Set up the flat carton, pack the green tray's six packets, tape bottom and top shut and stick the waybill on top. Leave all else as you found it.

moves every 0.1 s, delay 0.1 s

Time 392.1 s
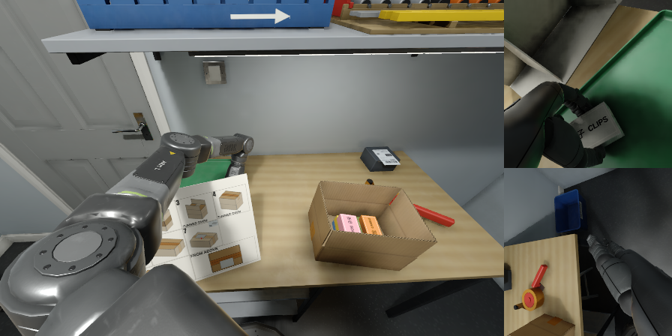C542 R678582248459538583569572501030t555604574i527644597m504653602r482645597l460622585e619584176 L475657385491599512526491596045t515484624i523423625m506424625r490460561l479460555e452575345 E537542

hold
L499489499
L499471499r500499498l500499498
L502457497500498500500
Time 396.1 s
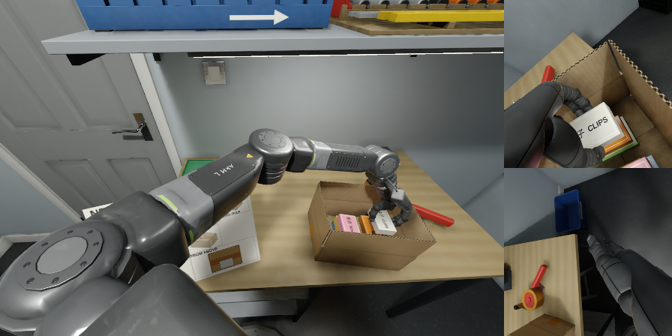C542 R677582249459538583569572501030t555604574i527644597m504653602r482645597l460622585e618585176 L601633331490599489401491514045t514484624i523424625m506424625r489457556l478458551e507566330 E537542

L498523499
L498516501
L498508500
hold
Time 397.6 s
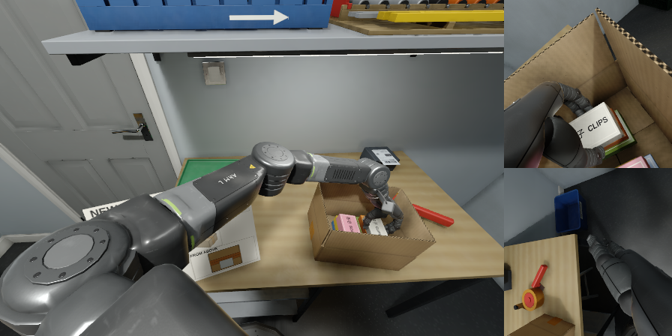C542 R677582249459538583569572501030t555604574i527644597m504653602r482645597l460622585e618585176 L601640331490599489401492514045t515484624i523424625m506424625r489457556l478458551e508571328 E537542

R492497509499494495500 Lt500496500i500502500m500503500
R486496518499488490500 L498496500t500501500i500499500m500499500
R482496524499484487500 L498485500t500501500i500498500m500498500
R481496525499483487500 L499472501t500501500i500498500m500498500
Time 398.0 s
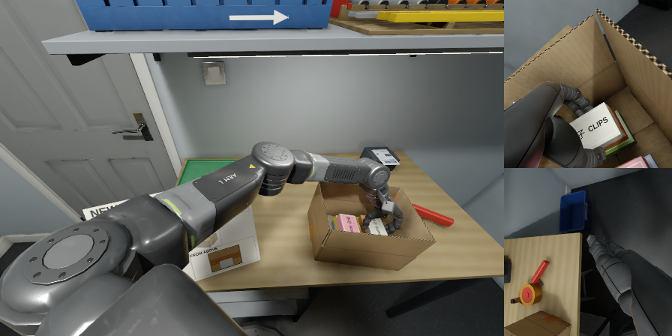C542 R673582254453544576576564510030t555604574i527644597m504653602r482645597l460622585e619585179 L600638331490599489401491514049t515486624i524422625m506422625r489457556l478458551e507570329 E537542

R481496525498483487500 L499457501t500502500i500498500m500498500
R482495524499484487500 L499448500t500504500i500495500m500495500r500501501l500501501e497468508
R481495525499484487500 L498439499r500500503e498462507
R481496525499484487500 L498439499499499501500r500501504l501502505
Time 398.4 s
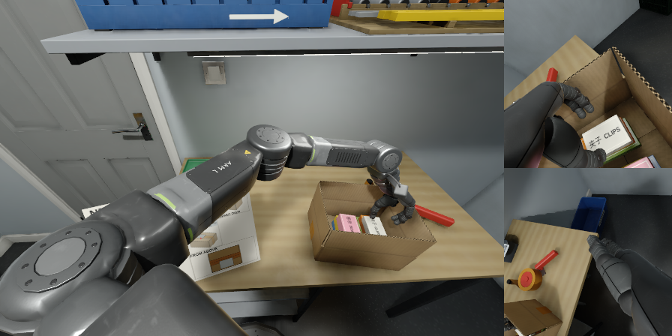C542 R666581263445554563582551527030t555604574i527644597m504653602r482645597l460622585e620585184 L601619332490599490401492514056t515489624i524418625m507418625r490458557l478459551e505558332 E537542

R481495525499483486500 L499446499496497501500r501503505l501501504
R481496525499483486500 L498459499493494503500r500502506l501502504
R481495525499484487500 L499470499489491504500l501501505
R480495525498484487500 L499476499487489504500r500499503
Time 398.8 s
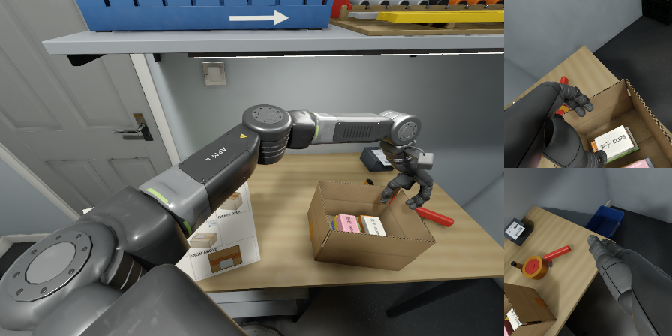C542 R659580273443566550582536545030t555604574i527644597m504653602r482645597l460622585e622585190 L601602331488597480401489507058t515490624i524417625m507417625r490460564l479461557e505551332 E537542

R480496525498484487500 L499482498486488505500r500500502
R480496525499484487500 L499484499485487505500
R480496525499483487500 L499485498484487505500
R480496524499484487500 L499486498484487505500
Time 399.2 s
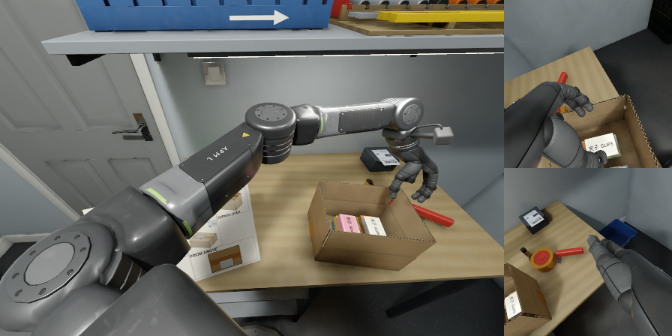C542 R652580282446577535575524562030t555604574i527644597m504653602r482645597l460622585e622584198 L601596330487590459402483493058t515490624i524417625m507417625r490460566l479461559e507550331 E537542

R479495524499484487500 L498486498485487506500
R479495524499484487500 L498486498485487506500
R479496525499483487500 L498486498484487505500
R480496525498483487500 L498486498484487505500
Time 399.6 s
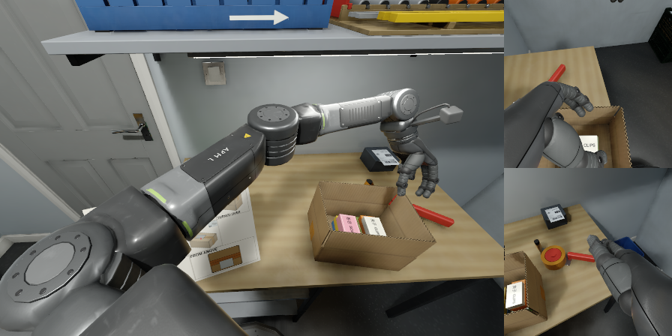C542 R646579290453585524564514576030t555604574i527644597m504653602r482645597l460622585e623582204 L601591328489580441405474482058t515490624i524417625m507417625r490460566l479461559e508550330 E537542

R479496525498483486500e499496515 L497487498484486505500e499498501
R479496524499484486500e499495523 L497486498485486505500
R479496524499484487500e498495523 L497486498485487505500
R479496524499484488500e497494525 L497486497484487505500
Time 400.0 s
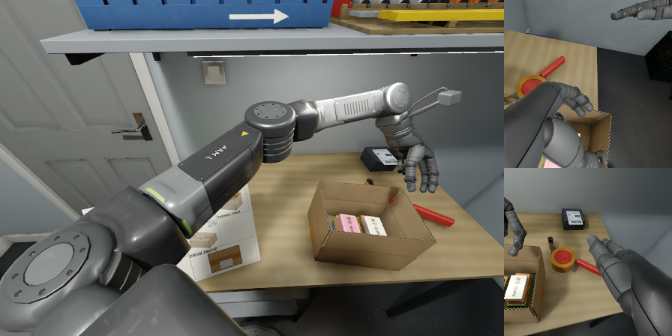C542 R638578301467594511544505590030t555604574i527644597m504653602r482645597l460622585e622579215 L601584327498563422413461471058t515490624i524417625m507417625r490460566l479461559e506549331 E537542

R479496524499484487500 L497487497484487505500
R478496524499483487500 L497487497484487505500
R478496524499483486500 L497487497485487505500
R479497524499484487500 L497487497485487506500
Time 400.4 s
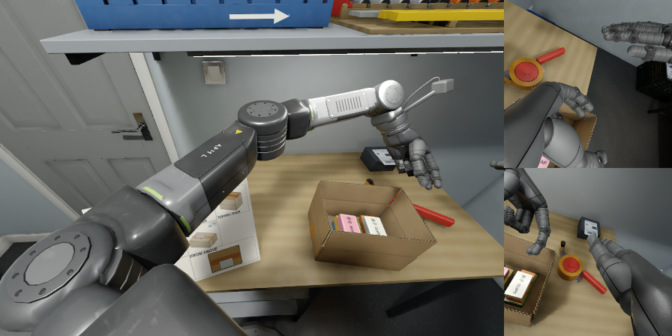C542 R631577310483598504523500597030t555604574i527644597m504653602r482645597l460622585e621576224 L601579325509545411422448466058t515490624i524417625m507417625r490460566l479461559e503550334 E537542

R479497524499484487500 L497487496484487505500
R480497522499485488500 L497486496484487505500
R485497516499489491500 L497487496484487505500
R490498509500494495500 L497487496484487505500
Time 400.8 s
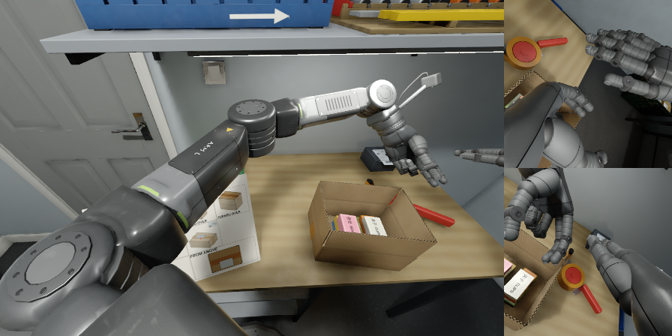C542 R625577318498600500503500600030t555604574i527644597m504653602r482645597l460622585e619573232 L602573324523527406432435465058t515490624i524417625m507417625r490460566l479461559e498550337 E537542

R495499503500497497500 L497487496484487505500e485497508
L497486495485487506500e485494507
L497486495485487506500e485499506
R499498499 L497486495484486505500e485507507
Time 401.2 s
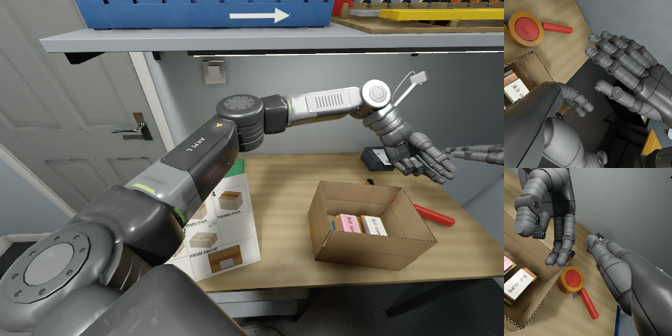C542 R624577319501600500501500600030t555604574i527644597m504653602r482645597l460622585e619573233 L602568322536511407443425468058t515490624i524417625m507417625r490460566l479461559e493549339 E537542

L497487495484486505500
L497486495484487505500
L497487495485487505500
L497486494485487505500
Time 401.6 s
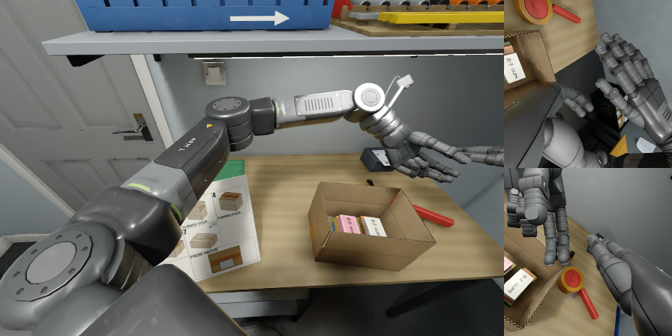C542 R624577319500600500501500600030t555604574i527644597m504653602r482645597l460622585e619574232 L602563321555493417455414477058t515490624i524417625m507417625r490460566l479461559e485551342 E537542

L497486494484487505500
L497486494484487505500
L497486494484487505500
L497486495486488505500e492493502
